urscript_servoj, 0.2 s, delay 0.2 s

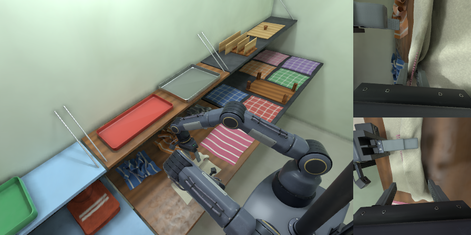R joints -24 76 -21 53 8 82 -76, 526 -25 86, -41 0 -91, 91 1 -41, 72. L joints -6 78 8 116 -162 84 65, 514 63 40, 91 0 -40, -40 0 -91, 17. Torso joints 516. Base. Camera 80 439 1013, 55 -47 -69, -71 -69 -10
servoj([-0.4268, 1.3188, -0.3646, 0.9234, 0.1394, 1.4285, -1.3195]) # right
rq_move(88) # right
servoj([-0.1048, 1.3691, 0.1331, 2.0240, -2.8286, 1.4605, 1.1416]) # left
rq_move(216) # left
set_torso([0.516])
set_base([0.000, 0.000, 0.0000])

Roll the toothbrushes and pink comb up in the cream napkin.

servoj([-0.4245, 1.3241, -0.3639, 0.9315, 0.1387, 1.4145, -1.3211]) # right
rq_move(224) # left
set_base([0.000, 0.000, -0.0003])
